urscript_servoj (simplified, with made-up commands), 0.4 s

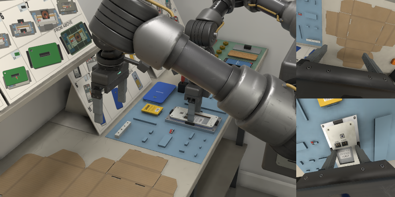R joints 100 33 -118 123 -66 -5 -5, 430 -230 32, 1 0 -100, 3 -100 0, 58. L joints 120 17 -114 96 -73 27 167, 535 147 216, 0 0 -100, 0 100 0, 110. Torso joints 703. Base. Camera 17 1048 823, 36 -79 -49, -90 -43 4
right: servoj([1.7470, 0.5708, -2.0586, 2.1386, -1.1606, -0.0885, -0.0876])
right: rq_move(120)
left: servoj([2.0920, 0.2932, -1.9858, 1.6775, -1.2664, 0.4679, 2.9223])
left: rq_move(0)
set_torso([0.703])
set_base([0.000, 0.000, 0.0000])

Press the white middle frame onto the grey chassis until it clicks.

right: servoj([1.7499, 0.5761, -2.0544, 2.1371, -1.1619, -0.0740, -0.0936])
left: servoj([2.0940, 0.2901, -1.9860, 1.6721, -1.2684, 0.4723, 2.9194])
set_torso([0.702])
